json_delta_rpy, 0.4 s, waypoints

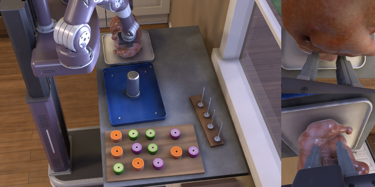R 277 200 909, -5 49 -87, -99 -11 0, 34. L 280 364 910, -5 -47 -88, -99 13 -1, 35. Base. Camera 182 -1234 2195, 8 65 -76, 99 -12 0

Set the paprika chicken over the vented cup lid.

{"right": {"position": {"x": 1.8, "y": 10.8, "z": 6.4}, "rotation": {"roll": 1.1, "pitch": -0.4, "yaw": 0.9}, "grip": 0.37}, "left": {"position": {"x": -3.3, "y": -11.2, "z": 2.7}, "rotation": {"roll": -1.5, "pitch": 0.3, "yaw": -0.7}, "grip": 0.38}, "base": {"forward": -0.2, "left": 0.0, "turn_left": 0.0}}
